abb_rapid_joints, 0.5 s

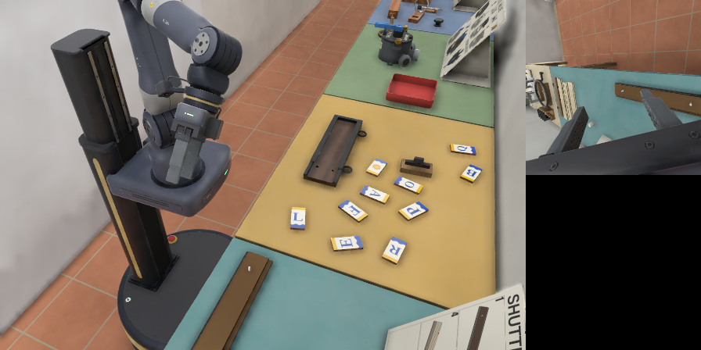R joints 31 0 95 -37 72 -35, 298 -297 329, -8 -63 -78, -22 77 -60, 75. Torso joints 499. Base. Camera 635 -730 795, -28 69 -67, 93 37 -1
MoveAbsJ [31.5,-0.2,94.7,-37.5,71.7,-34.9], vmax, fine, tool0;
g_MoveTo 75.0;
Set_torso [499.3];
Set_base [0.0,0.0,0.0];

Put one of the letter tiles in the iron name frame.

MoveAbsJ [33.2,4.0,95.6,-11.2,62.5,-8.1], vmax, fine, tool0;
Set_base [0.0,0.1,0.0];
